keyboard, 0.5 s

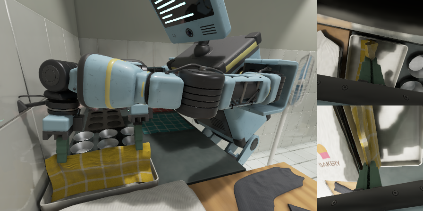R -53 251 389, 8 94 -33, -26 34 90, 2. L -242 252 331, -12 99 -10, -27 7 96, 2. Base. Camera 357, 1 30 95, 100 -3 0

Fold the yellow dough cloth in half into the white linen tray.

R> a9 f32 w31 x1 L> a9 f31 w32 k2 l1 x2
